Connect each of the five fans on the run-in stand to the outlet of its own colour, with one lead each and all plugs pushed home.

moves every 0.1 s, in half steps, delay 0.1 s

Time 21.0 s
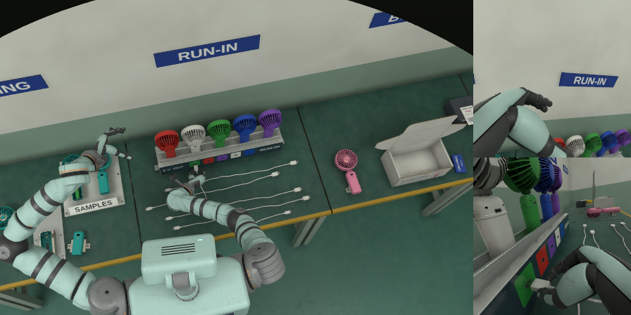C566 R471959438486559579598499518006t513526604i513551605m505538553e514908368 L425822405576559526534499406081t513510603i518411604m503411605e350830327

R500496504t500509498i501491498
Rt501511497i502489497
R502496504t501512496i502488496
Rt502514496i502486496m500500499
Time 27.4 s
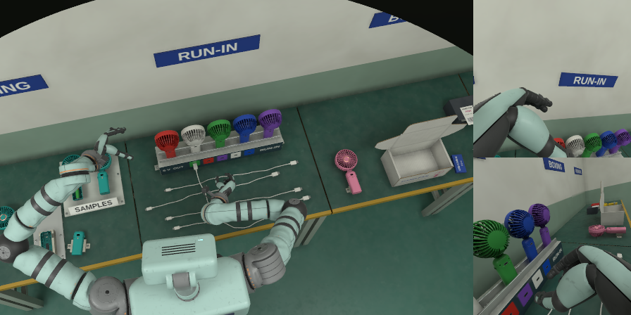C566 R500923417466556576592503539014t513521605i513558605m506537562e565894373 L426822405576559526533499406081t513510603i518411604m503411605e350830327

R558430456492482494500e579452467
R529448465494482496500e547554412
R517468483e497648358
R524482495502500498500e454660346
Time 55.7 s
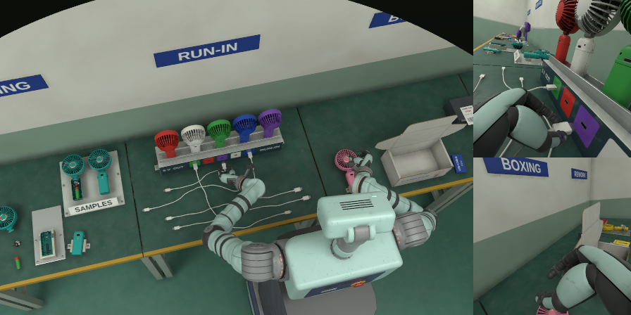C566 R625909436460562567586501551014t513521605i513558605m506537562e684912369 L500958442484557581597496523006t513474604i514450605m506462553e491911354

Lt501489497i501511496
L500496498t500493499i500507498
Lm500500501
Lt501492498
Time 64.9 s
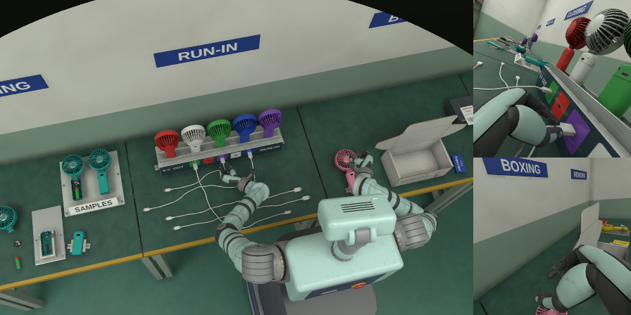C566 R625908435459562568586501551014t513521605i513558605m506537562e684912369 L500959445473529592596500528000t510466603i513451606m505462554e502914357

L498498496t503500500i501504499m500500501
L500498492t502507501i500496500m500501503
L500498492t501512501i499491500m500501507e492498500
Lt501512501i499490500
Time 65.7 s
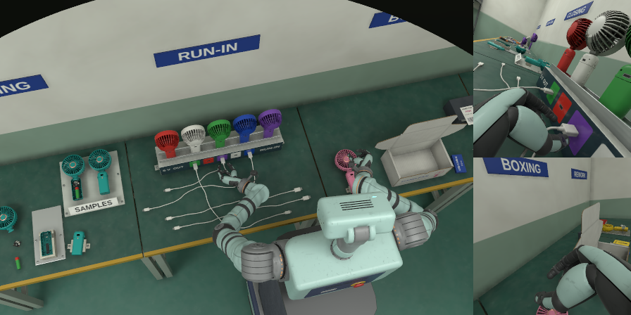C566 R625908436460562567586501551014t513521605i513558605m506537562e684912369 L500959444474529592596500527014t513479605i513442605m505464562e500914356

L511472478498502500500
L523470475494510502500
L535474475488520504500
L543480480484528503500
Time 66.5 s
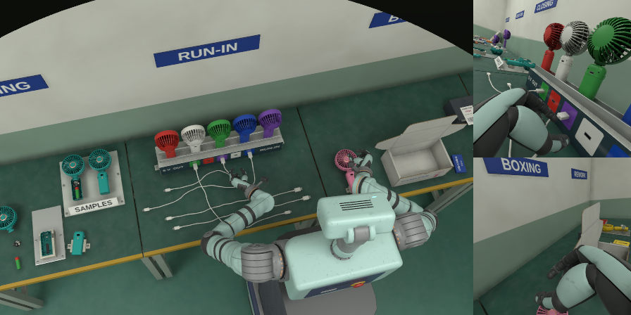C566 R625908436459562567586501551014t513521605i513558605m506537562e684912369 L513951436496543590600505502014t513479605i513442605m505464562e490913349

L551484486482532503500
L549484486482532503500
L549486486482530503500
L549486486482530503500
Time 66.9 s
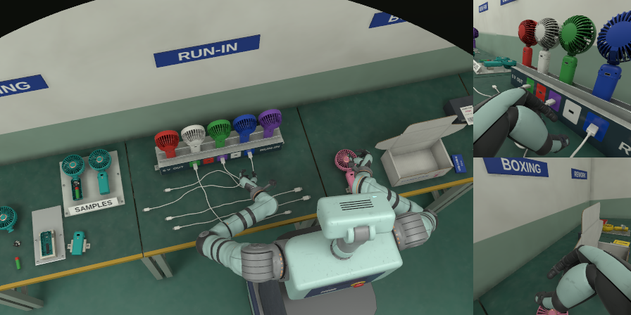C566 R625908436459562567586501551014t513521605i513558605m506537562e684912369 L525949433515556582597507478014t513479605i513442605m505464562e486911348

L549488486482530503500
L549492484480530503500e487482516
L547496484480530501500e489480518
L545500484484532501500e489484514
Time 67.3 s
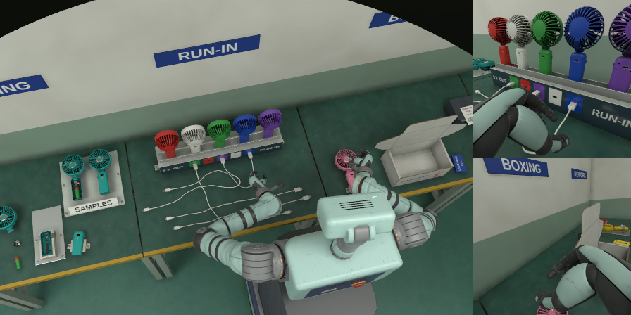C566 R625908436460562567586501551014t513521605i513558605m506537562e684912369 L538948429532569565588504453014t513479605i513442605m505464562e484908350

L541502484488532502500
L537506483494534498500
L531508487500534494500
L527510485502534494500
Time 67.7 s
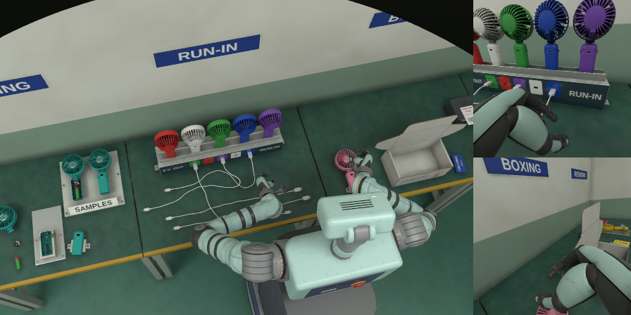C566 R625908436459562567586501551014t513521605i513558605m506537562e684912369 L547950426546573550574500432014t513479605i513442605m505464562e481905352

L527512483504536494500
L527516483504536494500
L527516485504536492500
L527518485504536492500
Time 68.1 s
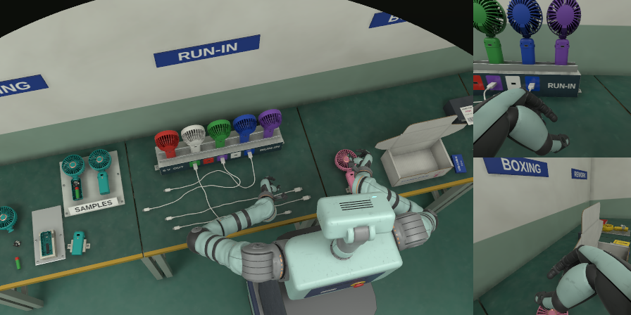C566 R625908436460562567586501551014t513521605i513558605m506537562e684912369 L554953422561570538553499415014t513479605i513442605m505464562e478904350

L527520483502536494500
L527520483504534494500
L523518485504532494500
L514510489502520496500
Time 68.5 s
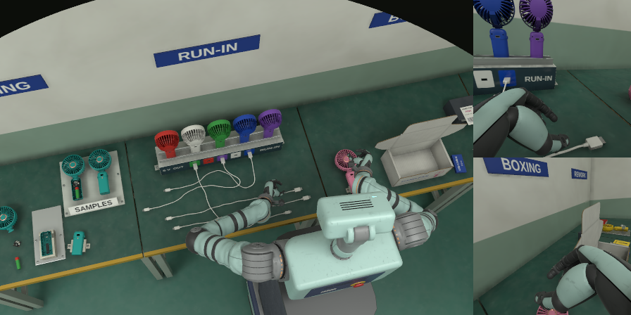C566 R625909436460562567586501551014t513521605i513558605m506537562e684912369 L560958418572566522529500404014t513479605i513442605m505464562e477903349

hold
hold
hold
L520506505500500496500
L540518510500500492500
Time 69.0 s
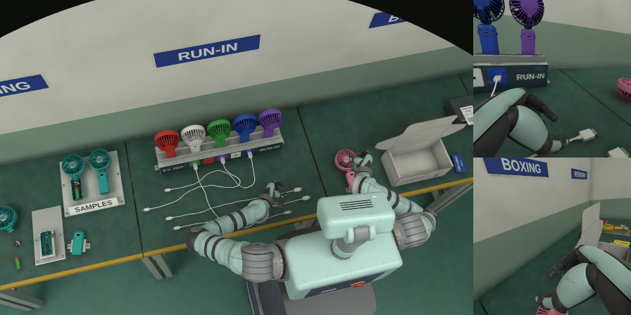C566 R625908436460562567586501551014t513521605i513558605m506537562e684912369 L561959417574565518523500403014t513479605i513442605m505464562e478903349

L546522510500500490500
L546522510500500490500
L538524507500500492500
L526524505
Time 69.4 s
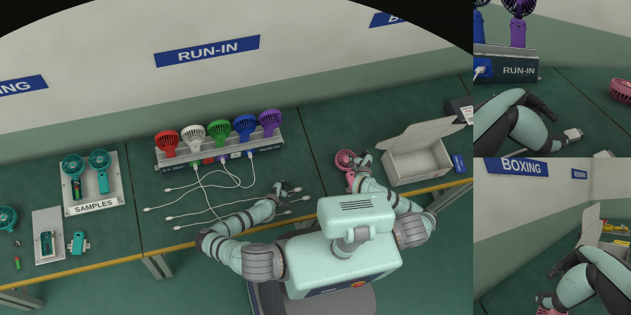C566 R625909436460562567586501551014t513521605i513558605m506537562e684912369 L571964420579559517523498403014t513479605i513442605m505464562e487910350

L516520503500500498500
L508516500
hold
hold
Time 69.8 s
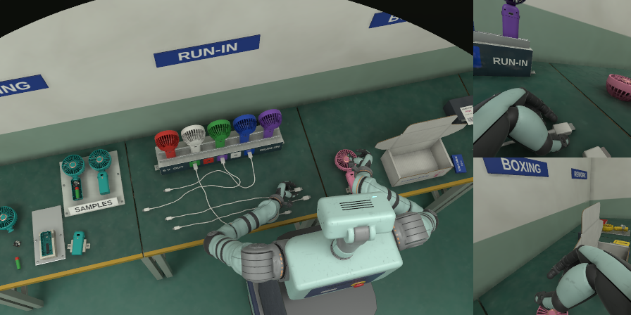C566 R625909436460562567586501551014t513521605i513558605m506537562e684912369 L575969421580557517522498403014t513479605i513442605m505464562e493915349

hold
L500500498t500494500i500505500
hold
hold
Lt500495500i500507500
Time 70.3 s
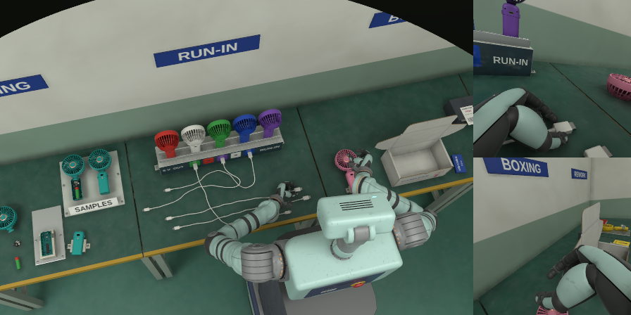C566 R625908436460562567586501551014t513521605i513558605m506537562e684912369 L575969421580557517522498403009t513475605i513443606m505464562e493915348

hold
Lt500498499i500505499
Lt500492498i501510497m500500499
Lt501487496i502515495m500500497
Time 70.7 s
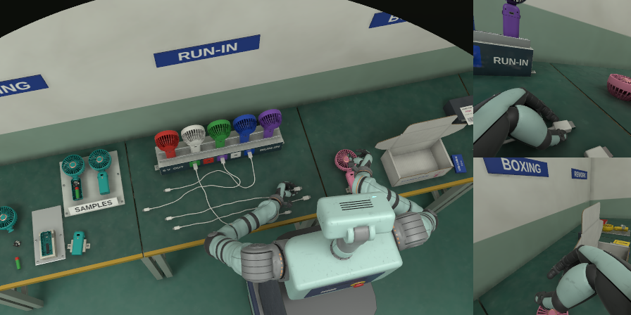C566 R625909436460562567586501551014t513521605i513558605m506537562e684912369 L575969421580557518523498403005t513472605i513445606m505464562e493915348

Lt501484494i502518493
Li502518493m500500497
Lt501484494i502518493m500500497
hold
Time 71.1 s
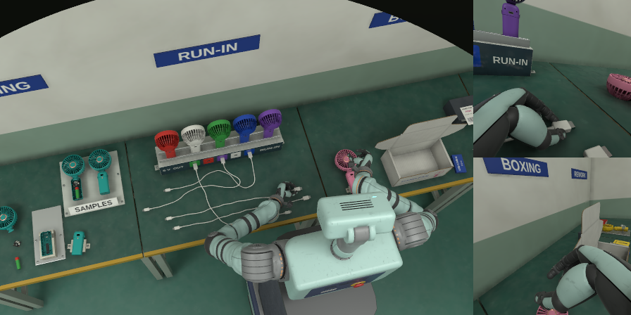C566 R625909436460562567586501551014t513521605i513558605m506537562e684912369 L575969421580557517522498403003t513470604i513447606m505463558e493915348

Lm500500497
L498498496
L494484496
L488466500500496500500m500500498
L476458501500482500500t501489496i502513496m500500498
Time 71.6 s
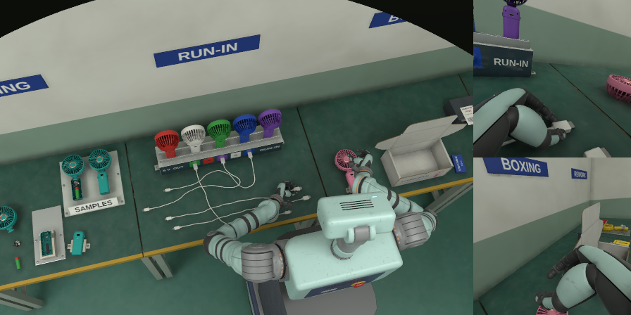C566 R625909436459562567586501551014t513521605i513558605m506537562e684912369 L575968421580557517522498403003t513471604i513447605m505463556e492914349

L466460503500470500500t500493498i501509498
L460466502500464500500t501492498m500499499
L458472502500462500500t501490497i502512497m500499499
L456478504502462500500t501488496i502513496
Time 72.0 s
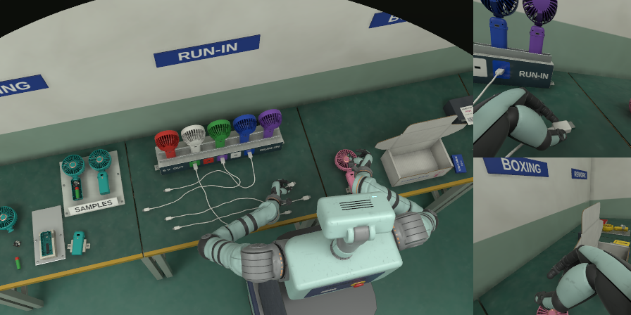C566 R625908436459562567586501551014t513521605i513558605m506537562e684912369 L568960422575558532541498409004t513472604i513447606m506463554e488913346

L454482506502462500500t501486495i502515495
L452484508500462500500t502484494i503516494
L448488510500462500500t502483494i503517494
L446492510502462500500
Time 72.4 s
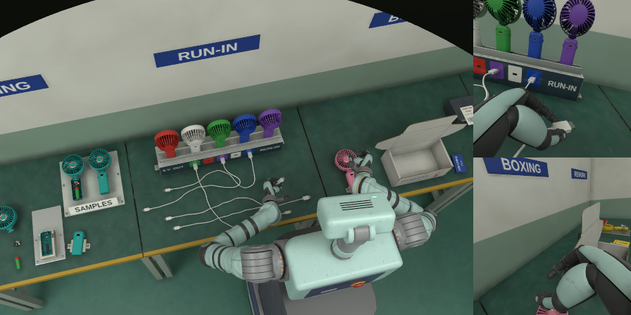C566 R625908436459562567586501551014t513521605i513558605m506537562e684912369 L555956425561558555568498427004t513471604i513447606m506462553e488915340

L444494510502462500500
L446496512502462502500
L450496512500462502500
L450496512500462500500
